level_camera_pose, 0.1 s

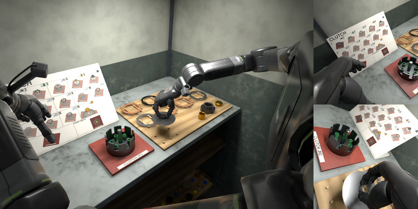R 41 493 712, 0 100 -1, -98 1 19, 15, tips 16 32 124, 24 61 125, 5 64 126, -10 43 56, -22 42 51. L -289 335 424, 29 94 17, 52 0 -86, 96, tips 15 12 123, 21 -106 124, 4 -106 125, -13 -107 122, -28 -104 102. Base. Camera 1349, 1 52 85, 100 -2 0
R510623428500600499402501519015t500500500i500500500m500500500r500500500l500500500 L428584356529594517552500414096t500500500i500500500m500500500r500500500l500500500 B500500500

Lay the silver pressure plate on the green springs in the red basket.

R499620422500600500401500514000t502531486i497485494m500482492 L428584356529594518552500414096
